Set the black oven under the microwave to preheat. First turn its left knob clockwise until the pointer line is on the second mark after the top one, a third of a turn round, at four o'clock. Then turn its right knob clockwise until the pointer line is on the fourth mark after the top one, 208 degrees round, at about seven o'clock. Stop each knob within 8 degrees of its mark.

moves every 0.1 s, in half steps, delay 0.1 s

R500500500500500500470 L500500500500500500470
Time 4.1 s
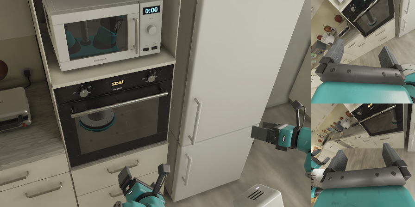C541 R592687435421530554561544565094 L495695387474538589576564495094

R493506509497502499500 L494504510499498503500
R483514522491504501500 L486512527499492503500
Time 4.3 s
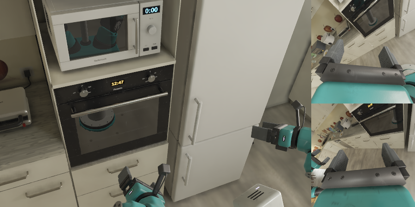C541 R592688435421530554561545565086 L495695387473538589576565495089

R470524539487506501500 L474522550499488505500
R460532554480508502500 L465530567499486510500
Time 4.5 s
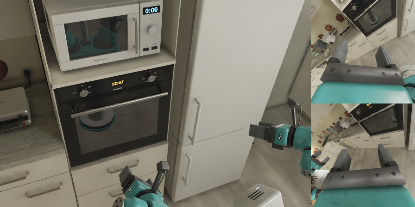C541 R589689438422532554562547562068 L493696391470538587575566498071

R451540566477510504500 L458536578498484513500
R447542571478510506500 L455538585498484513500
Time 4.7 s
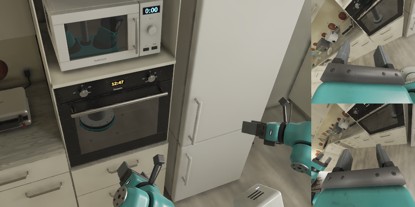C541 R584693444423535554564553556064 L489700398463537585573569501064

R443544573477508509500 L453540593498486513500
R443544573478508511500 L455540592499488514500
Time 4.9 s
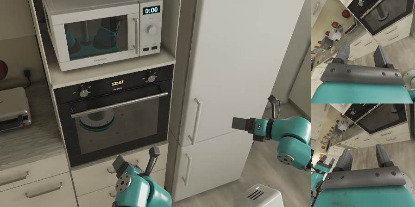C541 R578698452424538553564559549064 L484704408457536583569572505064

R443542576479508512500 L455538592501490513500
R442542574480510514500 L455538592501494513500
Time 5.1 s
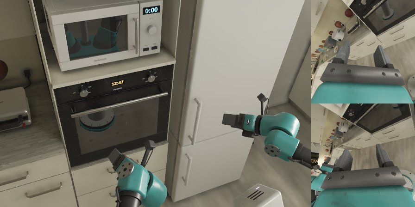C541 R572703460424539552563565542064 L479708418452534581565576507064

R443542576481510516500 L454540595501496513500
R444540575482510517500 L455536592503498512500
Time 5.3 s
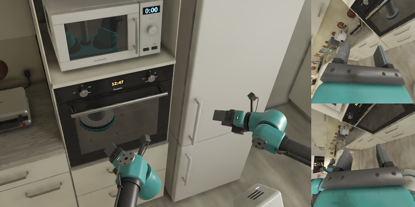C541 R565708468424539552561572535064 L474713428449531580561579509064

R444540578483510519500 L454536595503498510500
R444538575486512520500 L457536593503500510500
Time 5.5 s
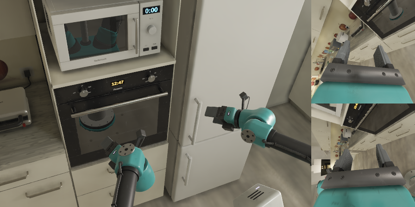C541 R559712477423537552557578527064 L469717438447528580558581510064

R445538577488514519500 L458536594503502510500
R442540579488514519500 L457536596505504509500
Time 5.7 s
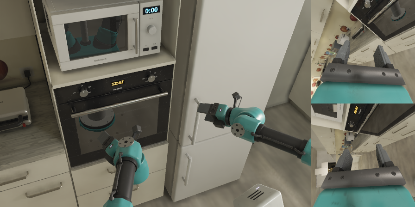C541 R553716485423534554552583521064 L465720448446526580555583511064

R445538579489514521500 L458536597505506509500
R447536578491516520500 L457534596505506509500
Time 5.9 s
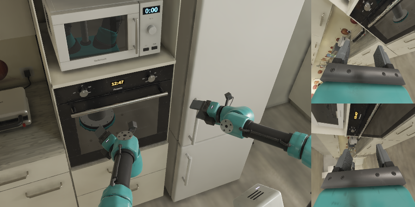C541 R547720493424532557547587514064 L460725459447523582553584511064

R446536581491516520500 L458532597505506509500
R446536581493518520500 L457532596507506508500
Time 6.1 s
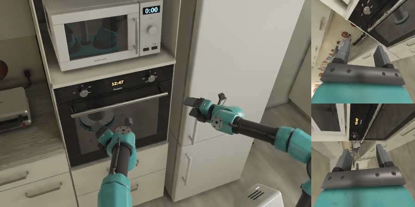C541 R541724502425528560541591508064 L455728469448520583551586511064

R447536583493520520500 L458532597507508508500
R449534582495522519500 L456530598509508507500
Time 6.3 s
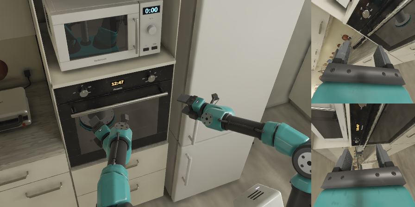C541 R535728511427524564534594503064 L450732480450517585549587512064

R449532582496522521500 L458528597509508507500
R448530584496522521500 L456526598509510507500
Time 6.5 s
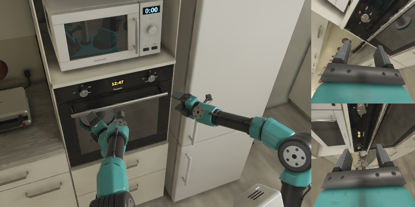C541 R529732520431520570527596499064 L446735490452513587547587513064

R450530583499524522500 L459522599509510507500
R451528585499526522500 L459522599509508507500
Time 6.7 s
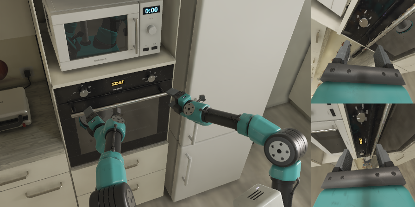C541 R524735529436516575519598495064 L441738501455510589546588513064

R452526587500526523500 L462516592509506507500
R455520585502526522500 L465510579509506507500
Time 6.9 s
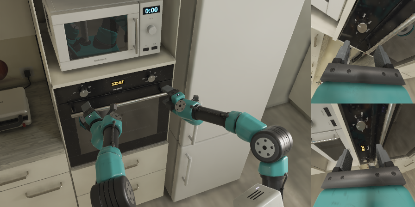C541 R518738538443512581510599493064 L437741512458506590544589514064

R463516578503526521500 L473504560508504505500
R470510567504522519500 L483500542507504503500
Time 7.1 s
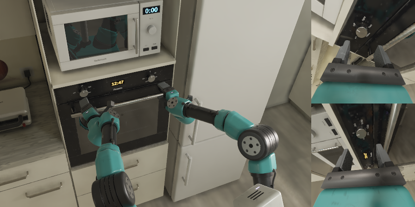C541 R513741548450507586501600493064 L433742519459503591542589516064

R479502547504516514500 L493496523
R485500530502512511500
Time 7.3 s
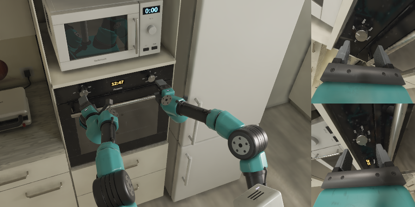C541 R510742554456502590494600495064 L431742523461501592542589517064

R495498515 L501498502
R497500507501502502500
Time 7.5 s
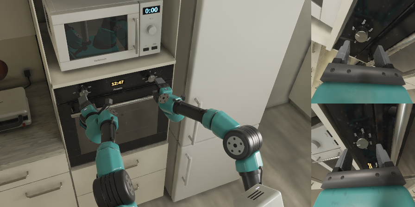C541 R509741557460501592491599495064 L431742524461501592542589517064

hold
L500498500
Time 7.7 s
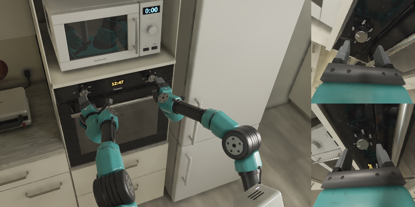C541 R509741558460500592491599496064 L431742524461500592542589517064

hold
hold
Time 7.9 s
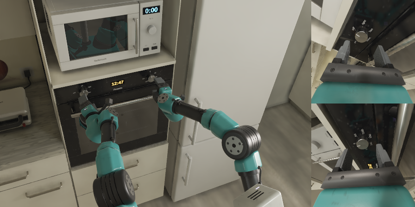C541 R509741557460500592491599496064 L431741524461500592542589518064

L499500503
L493496516
L489494532501500502496
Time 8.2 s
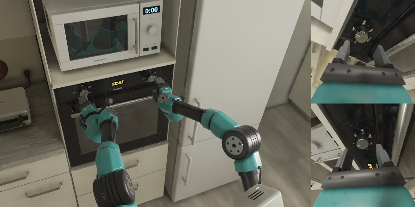C541 R509741557460500592491599496064 L431741524461500592542589518064

L483494542
L482496548500500500494
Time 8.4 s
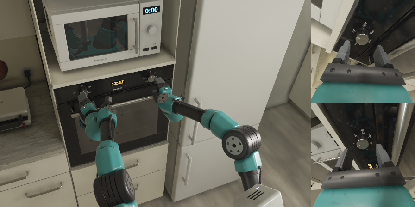C541 R509741557460500592491599496064 L430741527461500592541589518060

L482496543
L486496536500500500493
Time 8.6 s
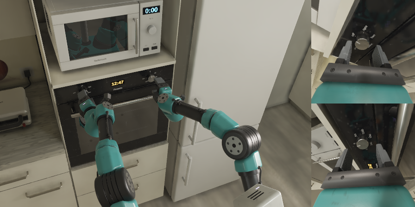C541 R509741557460500592491599496064 L428740532460500592541589518054

L491496524
L493498516
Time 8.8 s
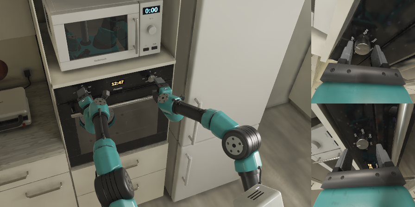C541 R509741557460500592491599496064 L427740536460500592541589518047

L496498509
hold
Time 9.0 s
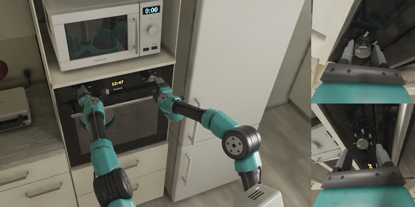C541 R509741557460500592491599496064 L426740538460500592541589518047

hold
L500500500500500500460
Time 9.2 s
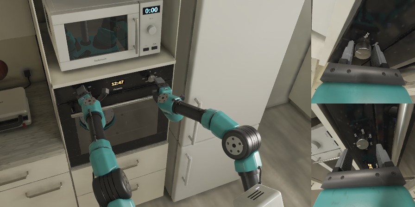C541 R509741557460500592491599496064 L426740539460500592541589518047

L500500500500500500460
L500500500500500500460
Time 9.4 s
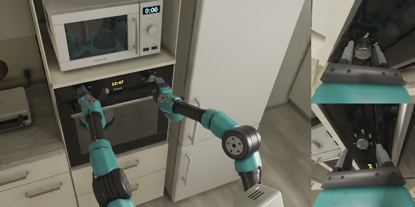C541 R509741557460500592491599496064 L426740539460500592541589518044

L500500500500500500490
L500500500500500500490
